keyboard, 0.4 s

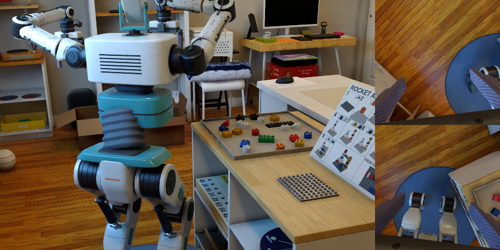R -107 347 2013, 0 100 0, 95 0 -32, 128. L -584 402 2185, 0 100 0, 95 0 -32, 128. Base. Camera 640, -1 32 95, 100 3 0

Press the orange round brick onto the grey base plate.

R> d1 s1 L> d1 w1 B -1 0 -8.4
